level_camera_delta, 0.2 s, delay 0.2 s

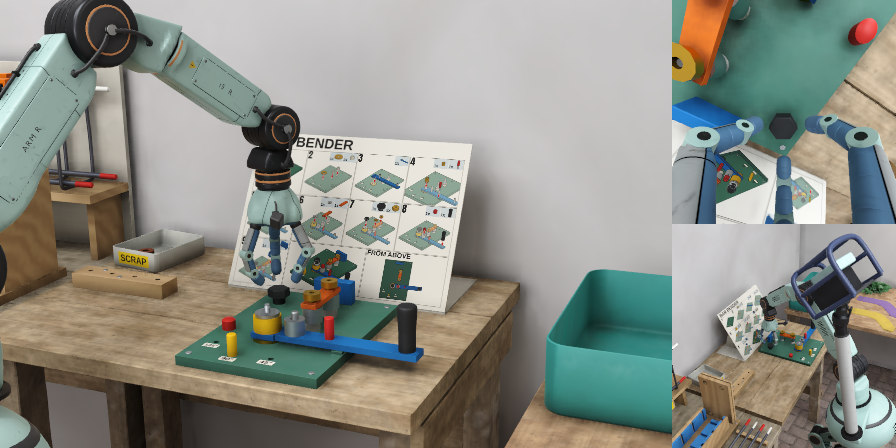R -111 516 1589, 1 100 -1, -91 1 41, 53, tips 0 -34 146, 30 17 146, -30 17 146. Base. Camera 570, -1 26 96, 100 2 0

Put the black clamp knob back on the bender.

R500508499501500500500t500500500i500500500m500500500 B500500500
